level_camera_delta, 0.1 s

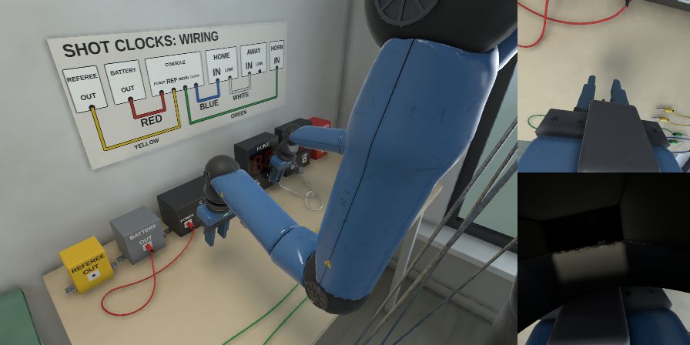R 52 592 996, -26 93 26, 71 0 71, 15. L -127 522 590, -18 97 18, 71 0 70, 31. Base. Camera 640, -1 49 87, 100 3 0

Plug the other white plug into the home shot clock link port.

R490495510501500501485 L499501501 B500500500
